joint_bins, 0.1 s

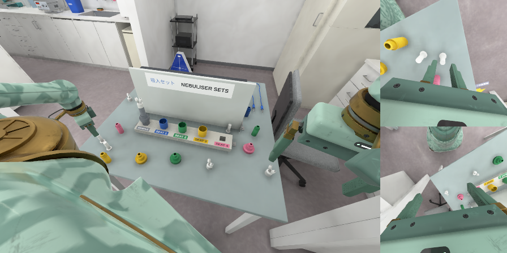R joints 125 23 -97 117 146 -99 114, 343 -48 330, 0 0 -100, -12 99 0, 110. L joints 84 115 -109 96 112 -69 -12, 171 651 80, 1 0 -100, 17 99 0, 33. Torso joints 361. Base. Head 39 48. Camera 119 50 576, 52 42 -74, 63 -78 0

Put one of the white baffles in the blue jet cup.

128 128 128 128 128 128 128 255 128 125 123 126 126 134 128 61 128 128 128 128 128 128
